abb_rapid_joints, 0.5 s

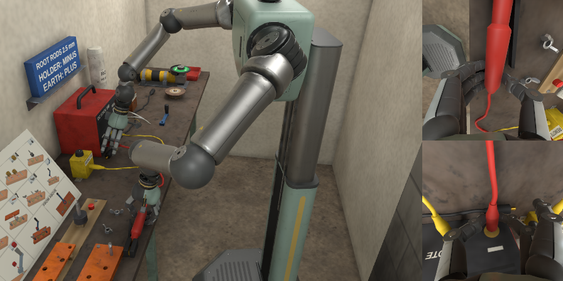R joints 76 42 -117 82 -35 -10 46, 598 -261 49, 28 13 -95, 11 98 16, 16, tips 0 -19 143, 23 78 145, 0 16 145, -23 78 145. L joints 52 41 -91 100 -54 -38 -53, 452 157 24, 20 -8 -98, 97 -13 21, 26, tips 0 23 145, 23 -20 146, 0 -20 147, -23 -19 147. Torso joints 924. Base. Camera 329 1098 900, -9 -85 -53, -100 9 3
T_ROB_R: MoveAbsJ [75.9,41.8,-116.5,81.8,-35.3,-10.4,45.8], vmax, fine, tool0;
T_ROB_R: g_MoveTo 16.4;
T_ROB_R: Set_thumb [0.0,-18.6,143.2];
T_ROB_R: Set_index [23.0,77.5,145.2];
T_ROB_R: Set_middle [0.0,15.5,145.3];
T_ROB_R: Set_ring [-23.0,77.7,145.4];
T_ROB_L: MoveAbsJ [52.1,41.1,-91.0,100.5,-53.7,-37.6,-53.1], vmax, fine, tool0;
T_ROB_L: g_MoveTo 26.0;
T_ROB_L: Set_thumb [0.0,23.2,144.7];
T_ROB_L: Set_index [23.0,-20.0,146.0];
T_ROB_L: Set_middle [0.0,-20.5,146.7];
T_ROB_L: Set_ring [-23.0,-19.0,146.5];
Set_torso [923.7];
Set_base [0.0,0.0,0.0];

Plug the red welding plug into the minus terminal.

T_ROB_R: MoveAbsJ [76.7,40.2,-117.6,78.6,-34.9,-8.0,45.7], vmax, fine, tool0;
T_ROB_R: g_MoveTo 1.5;
T_ROB_R: Set_thumb [0.0,15.6,122.6];
T_ROB_R: Set_index [23.0,78.2,144.9];
T_ROB_R: Set_middle [0.0,-32.7,108.4];
T_ROB_R: Set_ring [-23.0,78.1,145.1];
T_ROB_L: MoveAbsJ [52.2,41.0,-90.9,100.3,-53.9,-37.6,-52.9], vmax, fine, tool0;
T_ROB_L: g_MoveTo 11.0;
T_ROB_L: Set_thumb [0.0,2.5,136.8];
T_ROB_L: Set_index [23.0,-8.8,142.0];
T_ROB_L: Set_middle [0.0,-7.2,142.5];
T_ROB_L: Set_ring [-23.0,-9.5,144.1];
Set_base [0.2,0.0,0.0];
